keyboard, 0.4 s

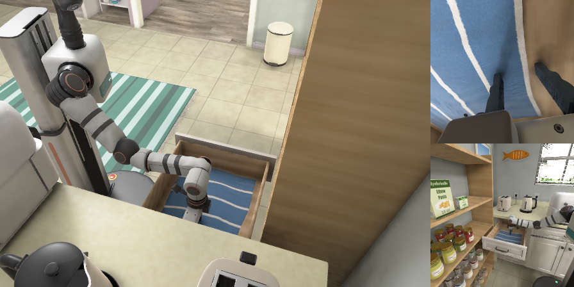R -36 953 588, 1 100 2, -30 2 -95, 56. Camera 1699, 2 70 71, 100 -3 0

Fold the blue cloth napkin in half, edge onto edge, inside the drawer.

> x11
